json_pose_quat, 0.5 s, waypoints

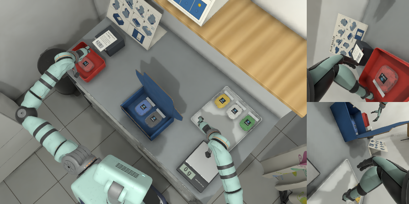R 593 -54 93, 43 -2 -90, 9 100 2, 74, tips 12 -4 104, 17 82 106, 3 83 106. L 436 652 122, 3 38 -93, -100 1 -3, 76, tips 13 5 104, 18 -83 105, 3 -84 105. Base. Camera 195 -138 1511, 21 24 -95, 69 -73 -3
{"right": {"position": [0.593, -0.054, 0.093], "rotation": [0.219, 0.044, 0.975, -0.001], "gripper": 0.074, "thumb": [0.012, -0.004, 0.104], "index": [0.017, 0.082, 0.106], "middle": [0.003, 0.083, 0.106]}, "left": {"position": [0.436, 0.652, 0.122], "rotation": [0.145, -0.691, 0.697, 0.126], "gripper": 0.076, "thumb": [0.013, 0.005, 0.104], "index": [0.018, -0.083, 0.105], "middle": [0.003, -0.084, 0.105]}, "base": [0.000, 0.000, 0.000]}

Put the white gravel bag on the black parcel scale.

{"right": {"position": [0.766, -0.099, 0.062], "rotation": [0.320, 0.060, 0.946, 0.001], "thumb": [0.012, -0.004, 0.105], "index": [0.017, 0.083, 0.106]}}
